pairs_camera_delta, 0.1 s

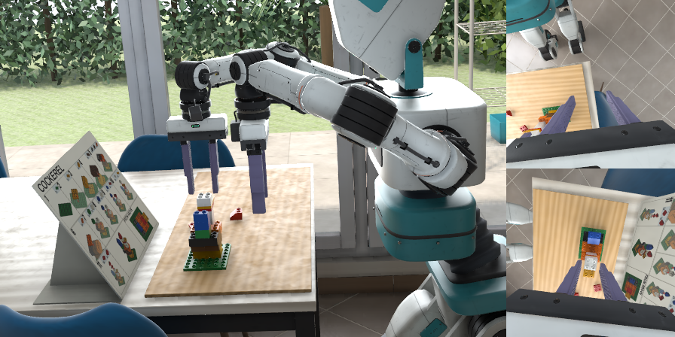R -113 43 1744, 7 95 31, -99 4 9, 44. L 14 60 1495, 7 95 31, -6 31 -95, 76. Base. Camera 733, -7 -95 -30

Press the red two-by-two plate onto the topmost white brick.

R: position x=-10 y=-22 z=+30 rotation rx=+1.1 ry=+14.2 rz=+4.6 | L: position x=+0 y=+0 z=+0 | base forward=+0 left=+0 turn_left=+0.0
